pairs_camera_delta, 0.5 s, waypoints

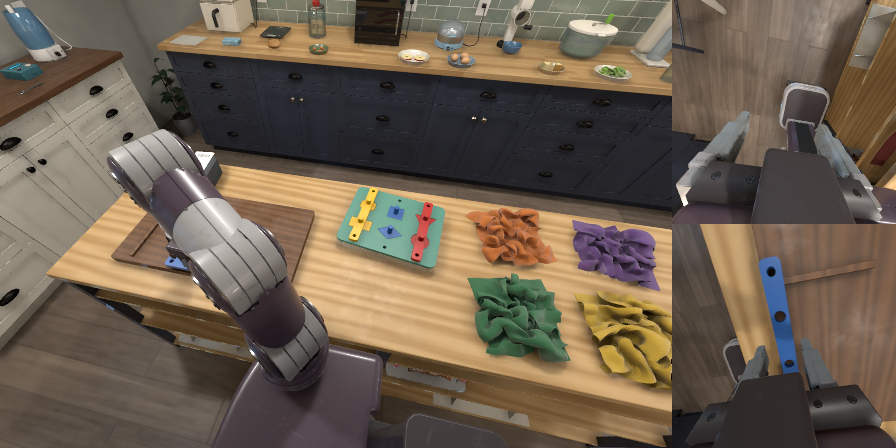R -388 100 767, -12 61 78, 19 -76 62, 48. L -416 529 301, 0 62 78, 21 -76 61, 94. Base. Head -78 51. Camera 752, 0 -62 -78

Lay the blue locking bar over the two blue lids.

R: position x=+3 y=+28 z=+34 rotation rx=+0.7 ry=+0.3 rz=+0.2 | L: position x=+0 y=+0 z=+0 | base forward=+0 left=+0 turn_left=+0.0
